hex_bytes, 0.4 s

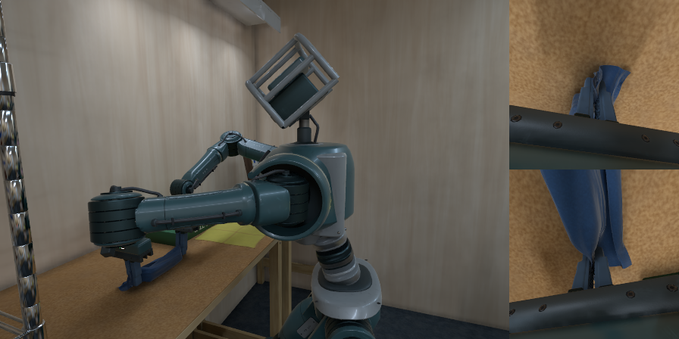R -252 412 970, -4 100 -8, -92 -1 40, 4. L -332 413 780, 4 100 8, -91 0 40, 4. Base. Camera 434, 0 14 99, 100 2 0

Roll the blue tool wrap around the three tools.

81C8066A9800800800FFF8078006CB800800800FFF800800800
